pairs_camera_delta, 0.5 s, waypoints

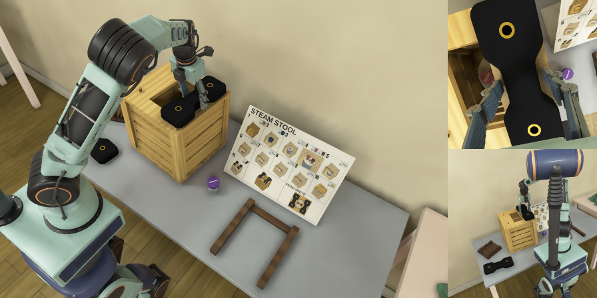R -103 -177 1140, 5 52 85, 78 51 -36, 74. Base. Camera 1116, 6 -63 -78

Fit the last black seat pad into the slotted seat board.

position x=-24 y=-34 z=-46 rotation rx=-1.2 ry=+1.1 rz=+2.9 | base forward=+0 left=+0 turn_left=+0.0
